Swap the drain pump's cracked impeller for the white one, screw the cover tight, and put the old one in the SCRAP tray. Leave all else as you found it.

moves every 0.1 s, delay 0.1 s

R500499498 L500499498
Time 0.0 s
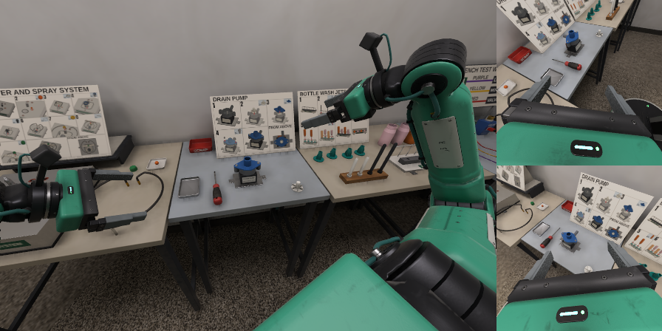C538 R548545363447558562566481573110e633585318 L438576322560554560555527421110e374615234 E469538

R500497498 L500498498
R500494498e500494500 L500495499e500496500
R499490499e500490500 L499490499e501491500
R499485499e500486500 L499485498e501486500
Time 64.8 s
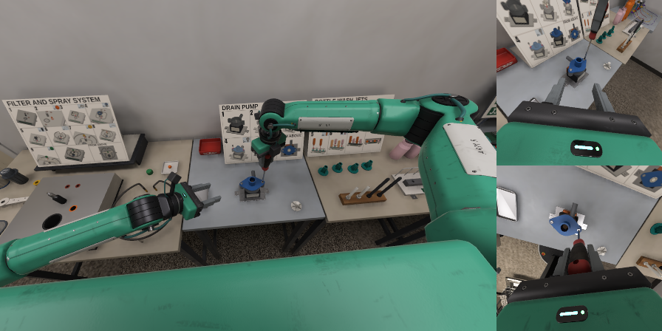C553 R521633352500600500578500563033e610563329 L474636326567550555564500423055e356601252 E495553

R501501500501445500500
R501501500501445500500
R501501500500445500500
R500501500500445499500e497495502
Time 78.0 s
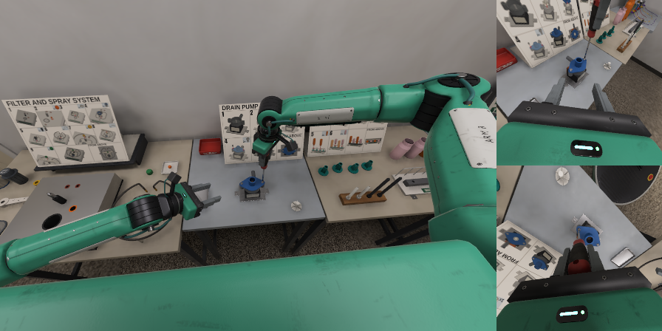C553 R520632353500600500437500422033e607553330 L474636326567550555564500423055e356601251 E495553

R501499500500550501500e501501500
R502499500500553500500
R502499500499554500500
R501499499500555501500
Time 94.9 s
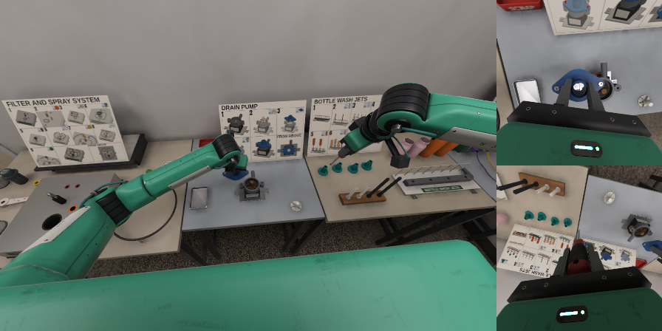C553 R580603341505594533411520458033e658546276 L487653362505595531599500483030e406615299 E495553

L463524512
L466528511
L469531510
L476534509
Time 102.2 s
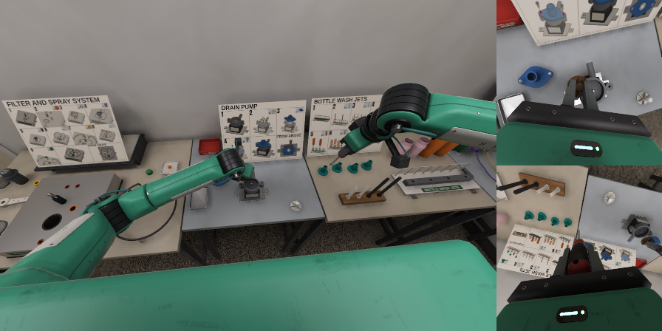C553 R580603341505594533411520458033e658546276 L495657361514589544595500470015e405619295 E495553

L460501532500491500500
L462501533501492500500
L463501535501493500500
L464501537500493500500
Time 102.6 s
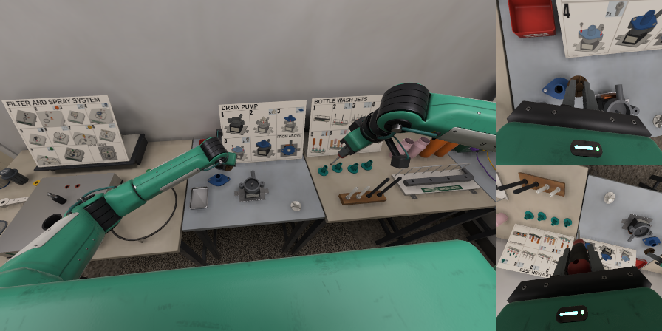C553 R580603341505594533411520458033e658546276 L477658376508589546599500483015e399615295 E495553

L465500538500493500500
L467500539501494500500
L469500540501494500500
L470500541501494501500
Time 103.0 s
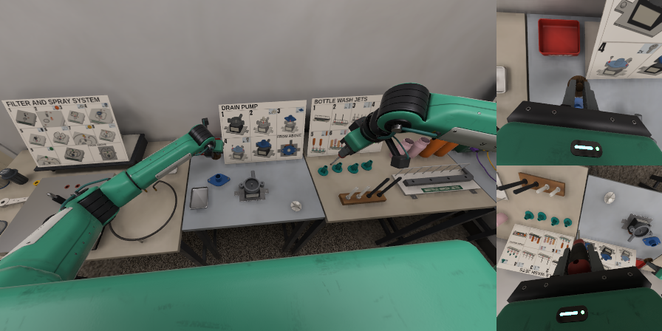C553 R580603341505594533411520458033e658546276 L462658393504589546600500493015e398611298 E495553

L471501540501494501500
L474505539501495500500
L478511537501496500500
L483519533501496500500
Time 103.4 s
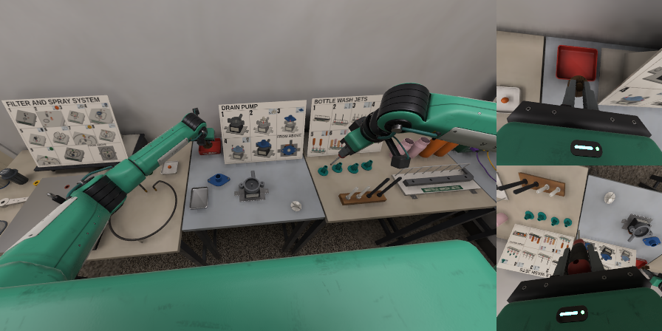C553 R580603341505594533411520458033e658546276 L450660412499589547600500502015e404606305 E495553

L489525528
L494524520
L498516511
L499508503
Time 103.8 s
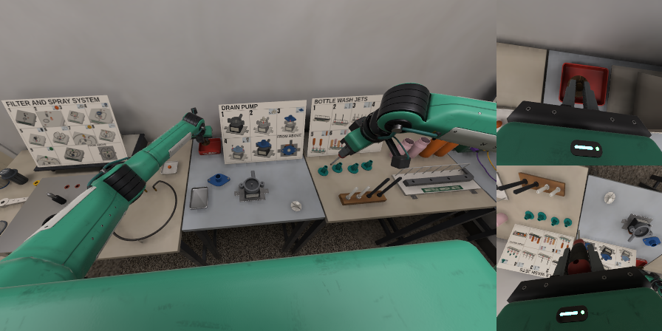C553 R580603340505594533411520458033e658546275 L444670425498588547600500505015e417603311 E495553

hold
hold
hold
hold
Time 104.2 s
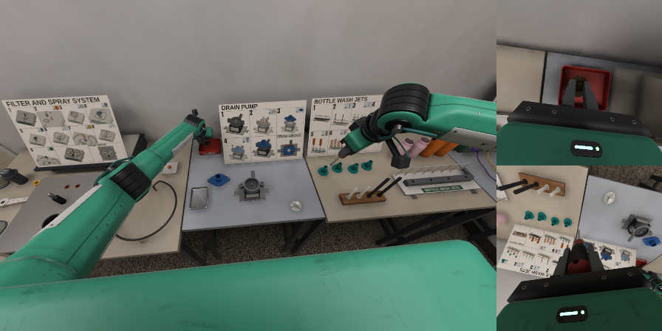C553 R580603340505594534411520458033e658546276 L444672426498588547600500505015e420603312 E495553

L500510499
L500520499
L500521498
L499516498500500500519
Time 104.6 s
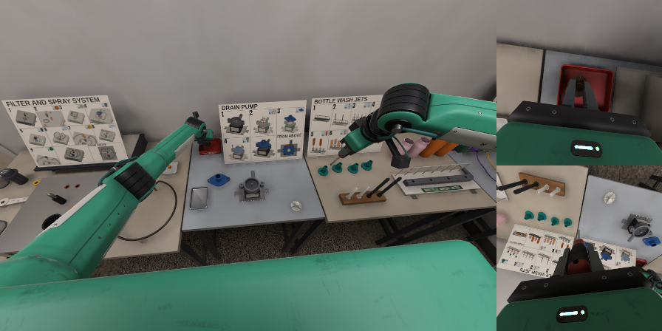C553 R580603340505594533411520458033e658546276 L444677426498588547600500505015e423604313 E495553

L499509498
hold
hold
L499497497
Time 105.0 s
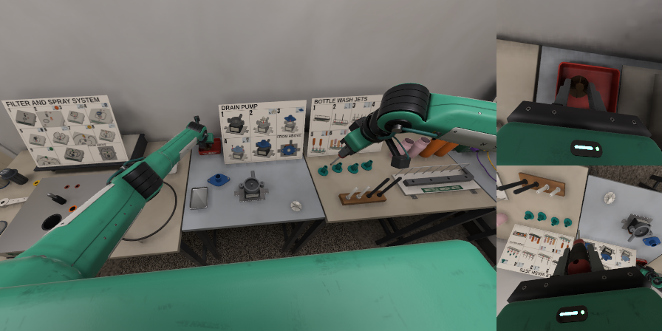C553 R580603340505594533411520458033e658546276 L444682426498588547600500505034e427604313 E495553

L499491497
L500482497
L500473497
L501468496500500500510
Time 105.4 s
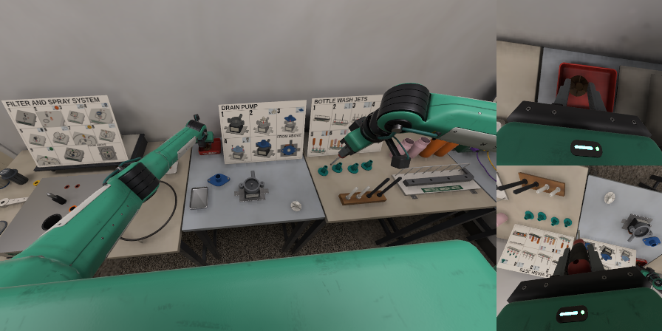C553 R580603340505594533411520458033e658546276 L444678426498588547600500505034e424604312 E495553

L503465492
L507464487
L513467479500501500500
L518473472499502499500
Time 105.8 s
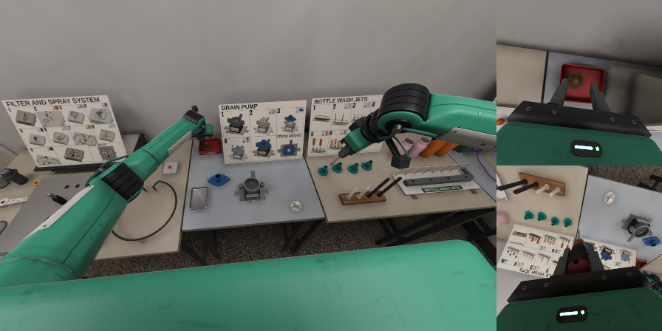C553 R580603340505594533411520458033e658546276 L446664423497588547600500505044e413603311 E495553

L524483464499503499500
L528491458499503500500
L530497455498502500500
L531501455498502500500
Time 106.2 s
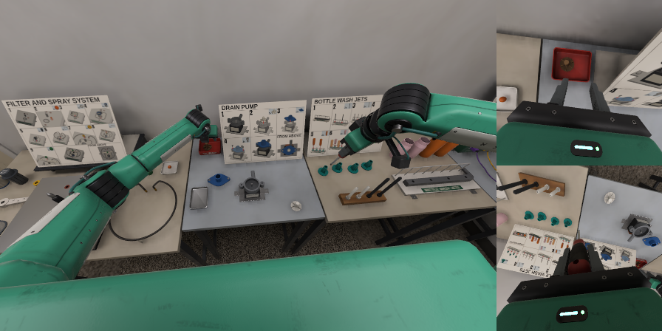C553 R580603340505594533411520458033e658546276 L457655408499588547600500501044e404605305 E495553

L532503456499503500500
L532503456499503500500
L532503456498503500500
L533502457498503500500
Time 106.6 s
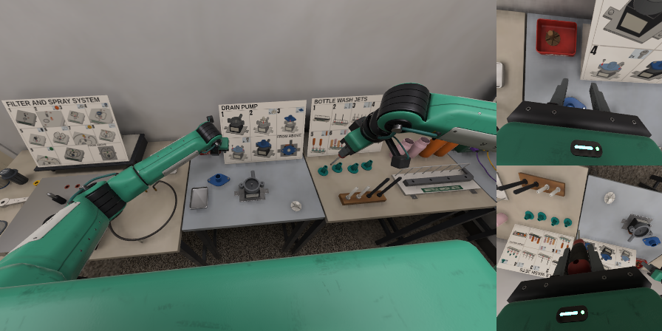C553 R580603341505594533411520458033e658546276 L471656389500589545600501498044e402611300 E495553

L535503458499504500500
L536503459499504500500
L537503460498503500500
L537502461498503500500
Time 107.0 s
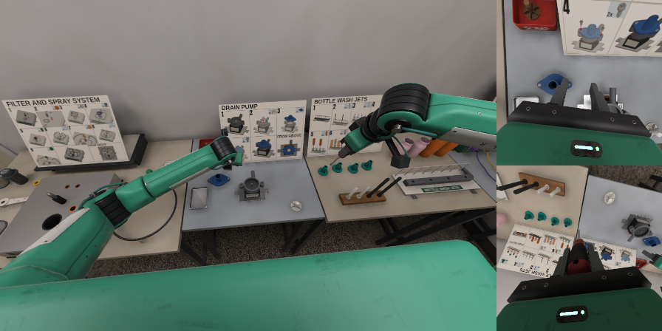C553 R580603341505594533411520458033e658546276 L486658371503590544600501492044e406616298 E495553

L538502462499504500500
L539502464499504500500e522507503
L541502465498504500500e524500509
L542502466498504500500e526494514
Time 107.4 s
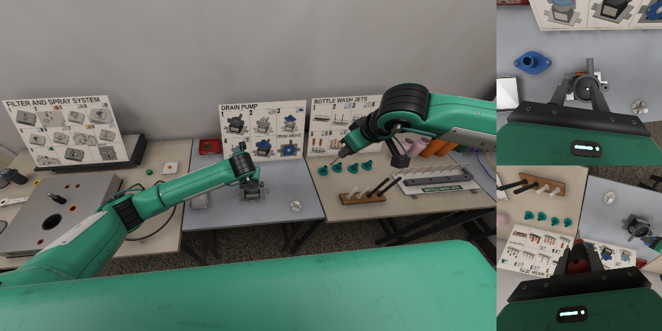C553 R580603341505594533411520458033e658546276 L503659355505591542599501487044e415620298 E495553

L543503469499504500500e529493514
L544504471499504500500e533491514
L546503473498505500500e537490514
L547503475498505499500e541496508
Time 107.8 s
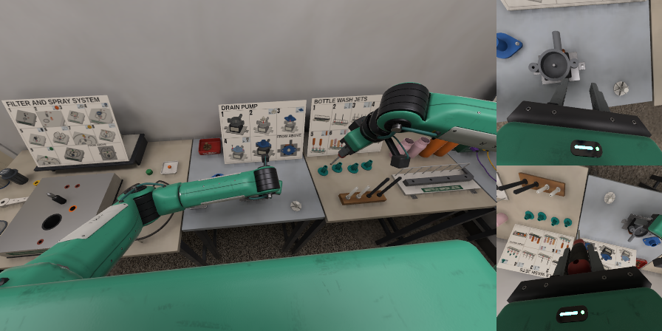C553 R580603341505594533411520458033e658546276 L523661341507592540598501481044e428618304 E495553

L548503478498505499500e543493507
L548504482498505500500e545488508
L544511489499504500500e542493502
L536518495499503499500
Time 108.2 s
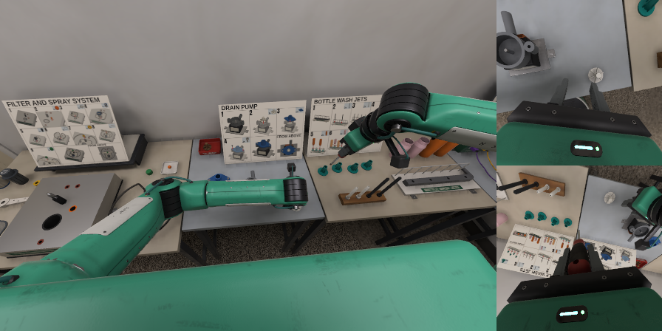C553 R580603341505594534411520458033e658546276 L544663332509593536596501474044e447614308 E495553

L520516499
L507511502500501500500
L500505502
L498501500
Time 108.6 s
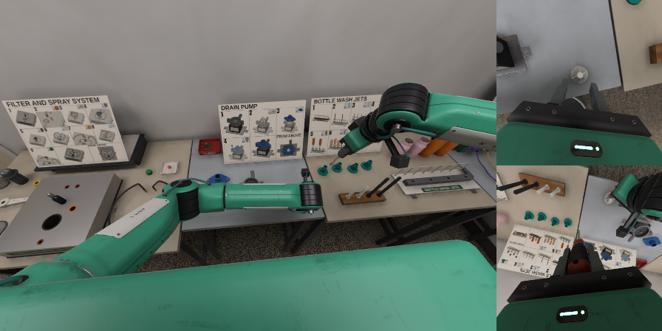C553 R580603341505594533411520458033e657546277 L555670332510593535596500471044e456614306 E495553

hold
hold
L500499499
hold
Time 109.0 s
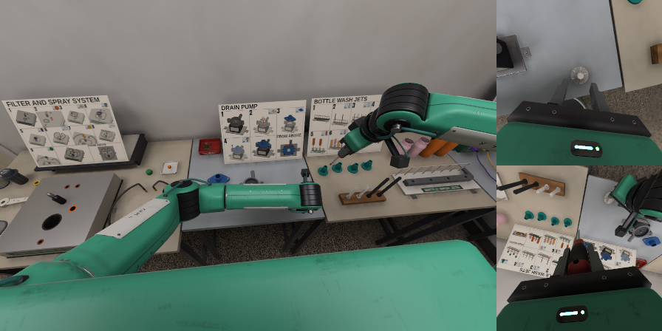C553 R580603341505594533411520458033e657546276 L555671332510593535596500471044e457615305 E495553

L499500499500500499486
L500504501
L501508503
L502512504
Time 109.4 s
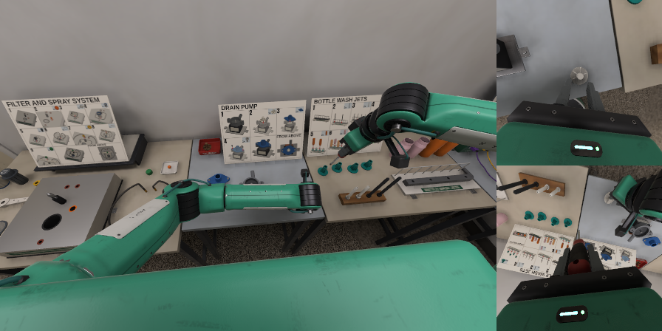C553 R580603341505594533411520458033e657546276 L555672333511593535596500471030e457615305 E495553

L502516505
L502517506
L502515506
L501511504
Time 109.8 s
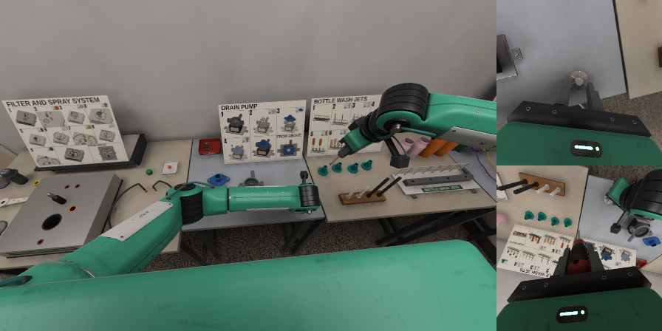C553 R580603341505594533411520458033e657546276 L556679335511593535596500471030e459616304 E495553

L500506502
hold
L500499499
L500499499500500500470
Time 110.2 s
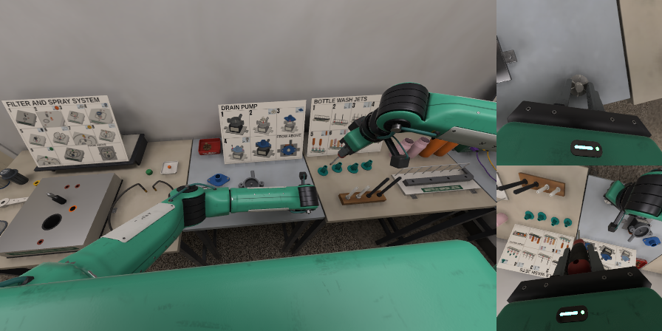C553 R580603341505594533411520458033e657546276 L557682337511593535596500471030e460617303 E495553

hold
hold
hold
L499498499
L498491499
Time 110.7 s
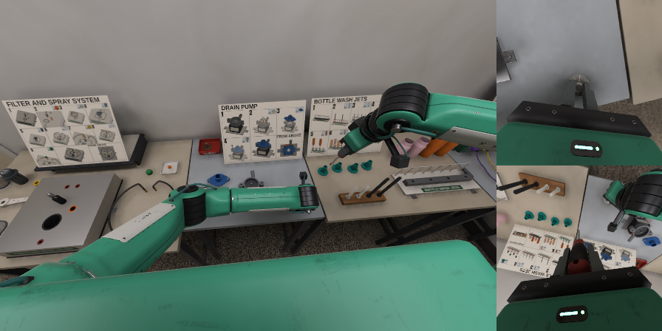C553 R580603341505594533411520458033e657546276 L557682337511593535596500471015e460617303 E495553

L497482499
L489472502
L479465505500499500500
L469465508500498500500
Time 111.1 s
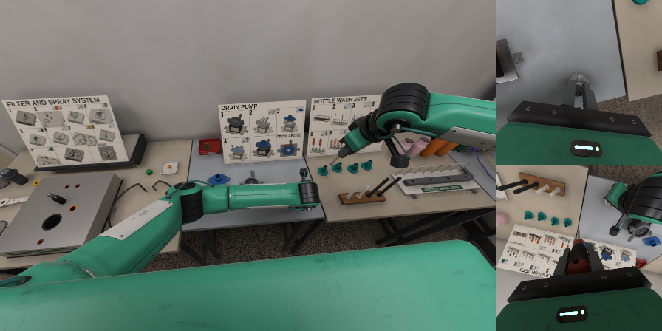C553 R580603341505594533411519458033e657546276 L555675338511593535596500471015e457615305 E495553

L463467510500497500500
L459470511500497501500
L456473511500497501500
L454478512500496500500
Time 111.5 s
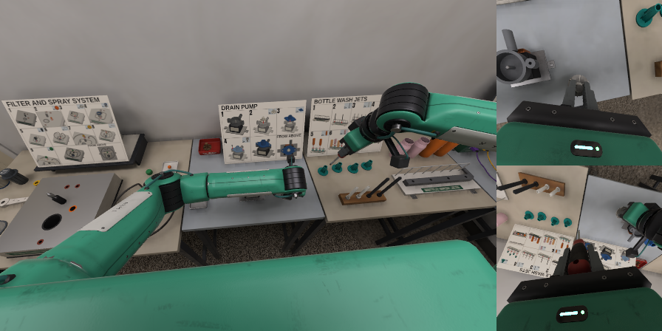C553 R580603341505594533411520458033e658546276 L540661342510593536597500474015e443610310 E495553

L453483513500496500500
L451490513500496500500
L452497514500496500500
L460509514500497500500
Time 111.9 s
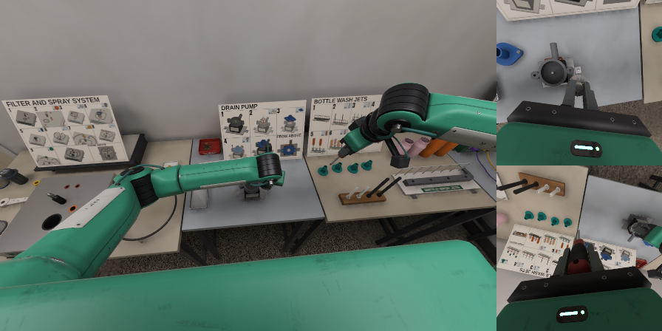C553 R580603341505594533411520458033e658546276 L520653348508593536598500480015e424607311 E495553

L470518514500498501500
L483518510
L495512505
L499506501
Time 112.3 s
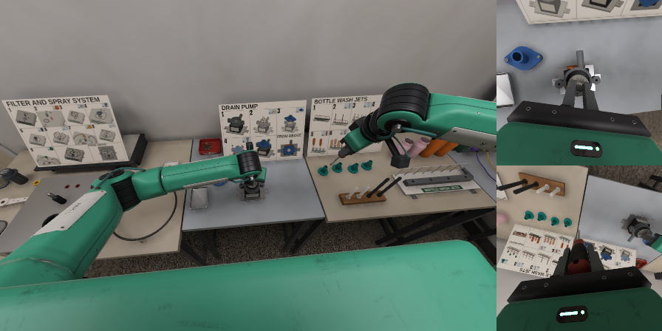C553 R580603341505594533411520458033e658546276 L507659354506593536599500483015e414607308 E495553

hold
L499499499
hold
hold
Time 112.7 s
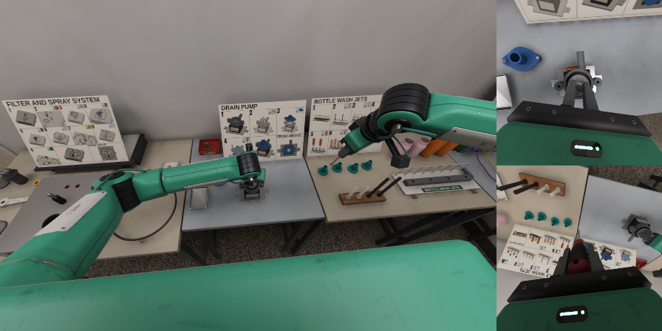C553 R580603341505594533411520458033e658546276 L507661354506593536599500483015e414608308 E495553

hold
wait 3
L500500500
L500501500
L500502500
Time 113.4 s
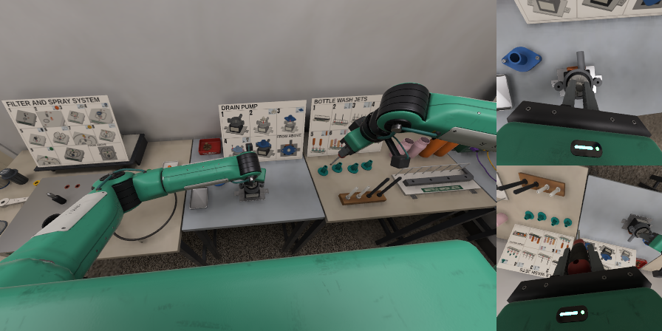C553 R580603341505594533411520458033e658546276 L507661355506593536599500483015e415608308 E495553

L499504499
L499506499
L499508499
L499508498
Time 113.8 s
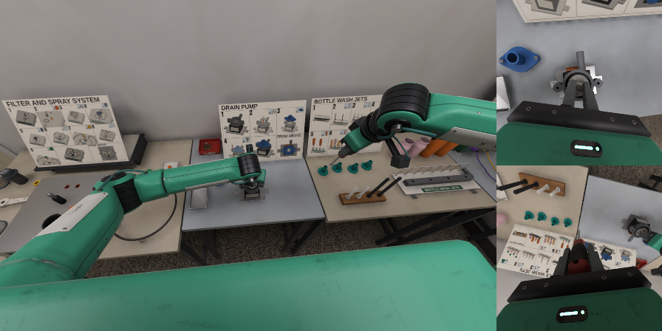C553 R580603341505594533411520458033e658546276 L507663355506593536599500483015e415609308 E495553

L499508498
L500506499
L500504499
hold
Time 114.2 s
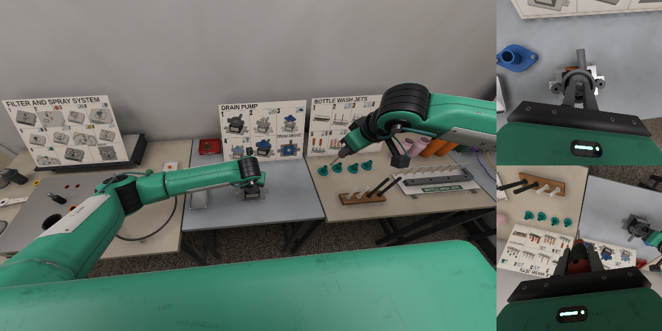C553 R580603341505594533411520458033e658546276 L507667355506593536599500483015e415610307 E495553

hold
L499501499500500500514
hold
hold
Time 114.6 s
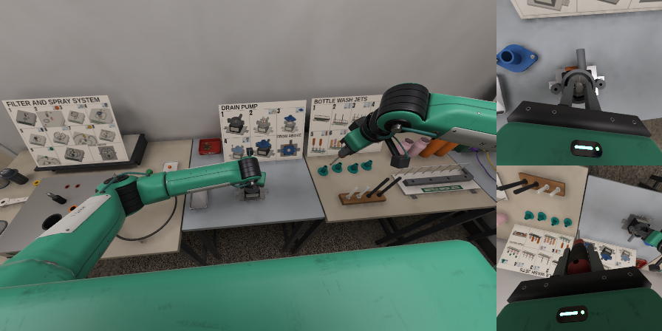C553 R580603341505594533411520458033e658546276 L507668355506593536599501483028e416610307 E495553

hold
L499494498
L499487498
L497480500500500499526
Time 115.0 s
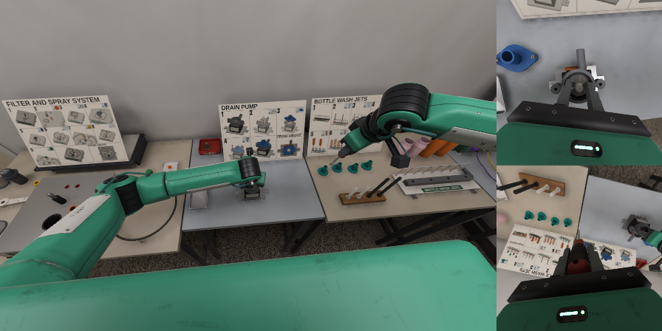C553 R580603341505594533411520458033e658546276 L507666355506593536599501483029e415610307 E495553

L493473501
L481474505499500500500
L466482509
L456492512498500501500
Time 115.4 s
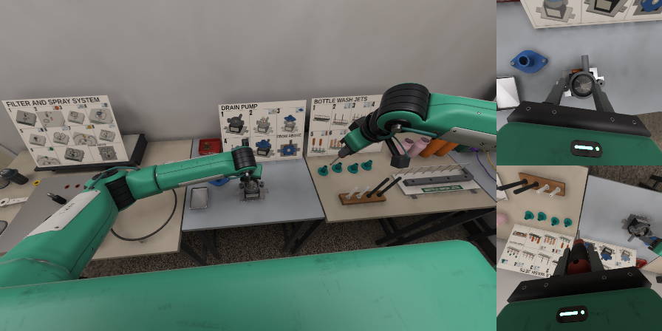C553 R580603341505594533411519458033e658546276 L501656357506593536599500483055e411606308 E495553

L454502513
L455511513498500500500
L457517512
L460523511499500500500
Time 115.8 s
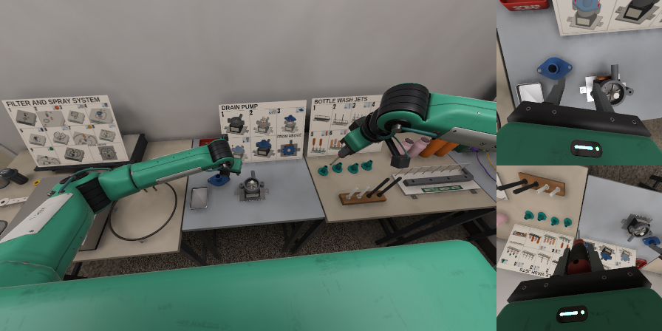C553 R580603341505594533411520458033e658546276 L482658363506594533599500483055e397602304 E495553

L462528510499500500500e482500488
L469524508499500500500
L480516505
L490508501
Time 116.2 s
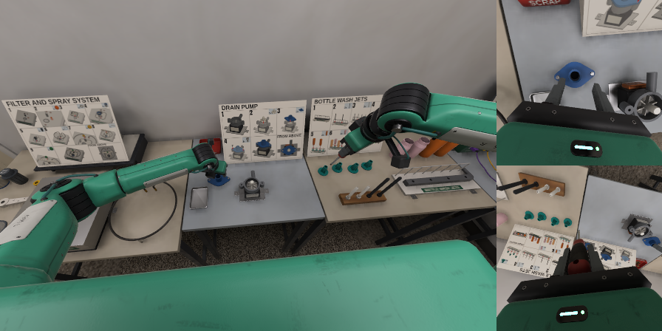C553 R580603341505594533411520458033e658546276 L467669367506595531599500483055e389602298 E495553

L496503499
hold
L499499499
hold
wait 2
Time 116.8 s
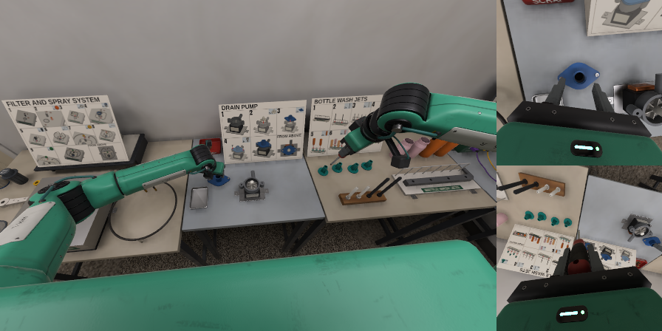C553 R580603341505594533411520458033e658546276 L466671368506595531599500483055e388603297 E495553

L500504501500500500489
L500509502
L500513503
L500515505
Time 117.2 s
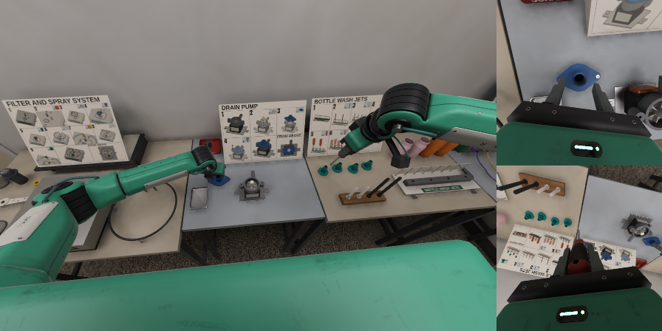C553 R580603341505594533411520458033e658546276 L466674369506595531599500483055e389604297 E495553

L500516505
L501515504
L500511503
L499506502
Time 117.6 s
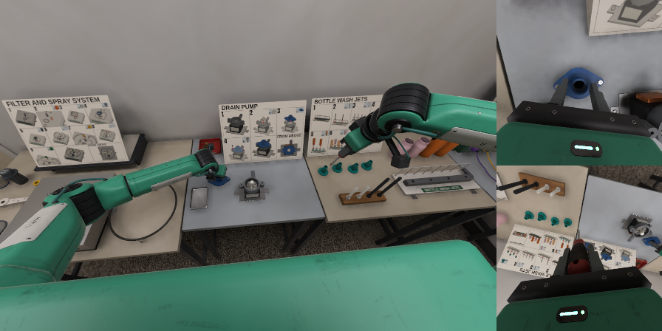C553 R580603341505594533411520458033e658546276 L466681371505595531599500483044e392606297 E495553

L499502500
hold
hold
L499499499500500500460
L499499499500500500460
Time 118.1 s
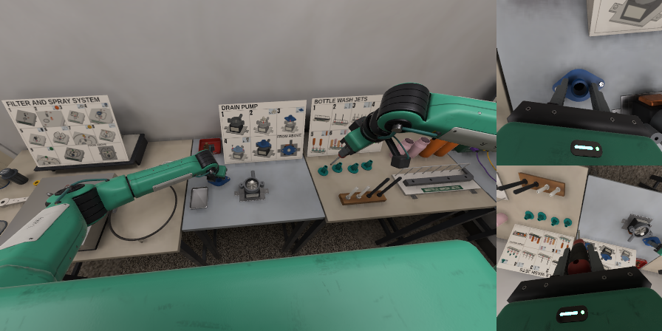C553 R580603341505594533411520458033e658546276 L466682372505595531599500483044e393607298 E495553

L500499499500500500460
L499499499500500500490
L499495499500500500490
L499488499500500500490
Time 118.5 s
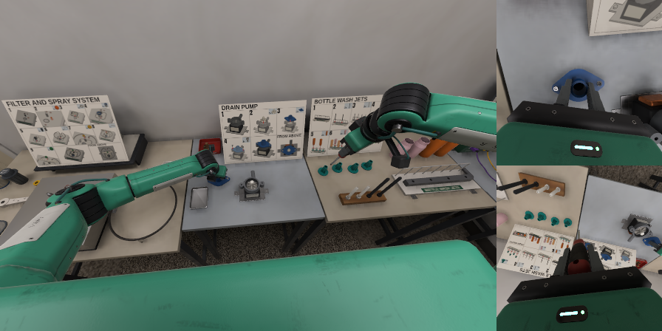C553 R580603341505594533411520458033e658546276 L466682372505595531599500483030e393607298 E495553

L503478498
L508468495
L515463492
L522461490
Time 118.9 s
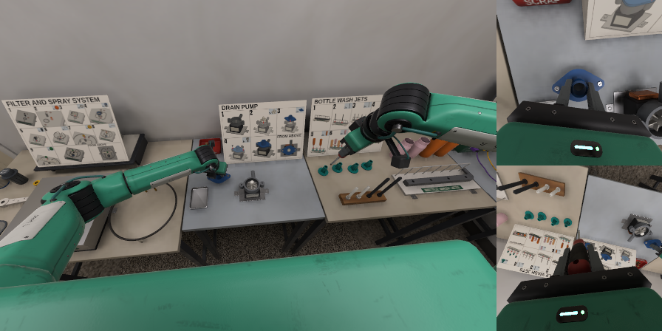C553 R580603341505594533411520458033e658546276 L468673371505595531598500483030e392604299 E495553

L527462488
L529464487e513489515
L530466486
L532468486
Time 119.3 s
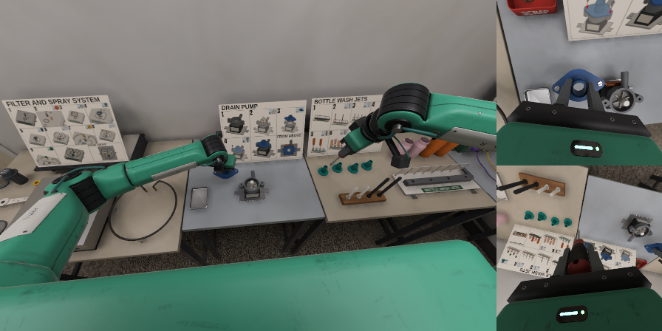C553 R580603341505594533411520458033e658546276 L480657366505595531599500483030e395600304 E495553

L535472484
L538477483
L537489483
L534504485
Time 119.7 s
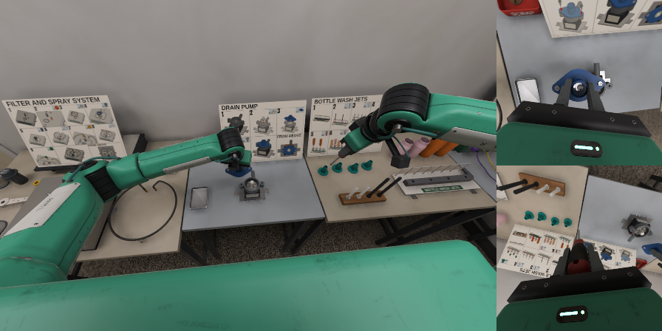C553 R580603341505594533411520458033e658546276 L495645360505595531599500483030e405598310 E495553

L526518488
L513529493
L504528496
L500519498
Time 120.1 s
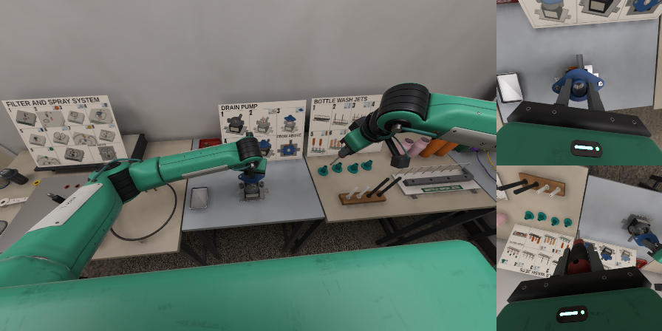C553 R580603341505594533411519458033e657546276 L507652355505595531599500483030e415602311 E495553

L499509499
L499503499
hold
hold
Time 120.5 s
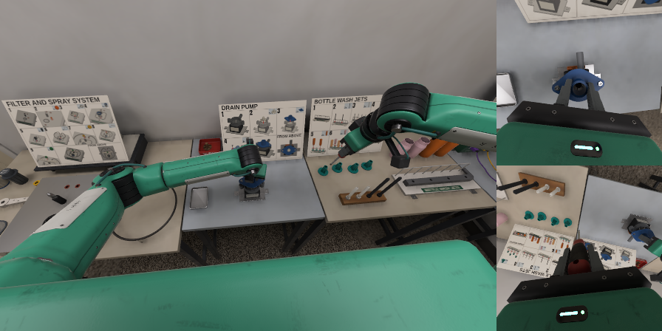C553 R580603341505594533411520458033e658546276 L507658355505595531599500483030e416605310 E495553

hold
L499506498
L499511498
L499509498
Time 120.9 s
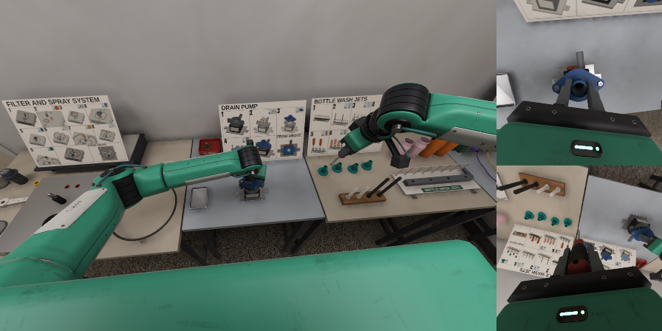C553 R580603341505594533411520458033e658546276 L507660355505595531599500483030e416605310 E495553

L499504499
L499502499
L499501499
L499501499
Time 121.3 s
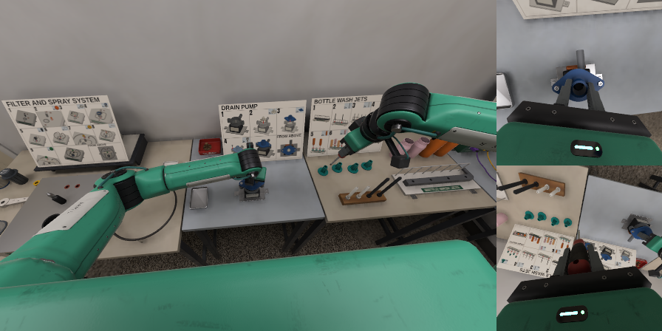C553 R580603341505594533411520458033e658546276 L507662355505595531599500483030e416607309 E495553

L499502499
L499503499
L500502499
L500501499
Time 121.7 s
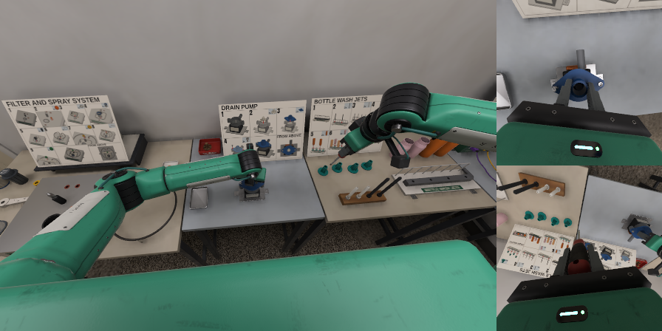C553 R580603341505594533411520458033e658546276 L507664355505595531599500483030e416607309 E495553

hold
hold
L499498498
L499497498
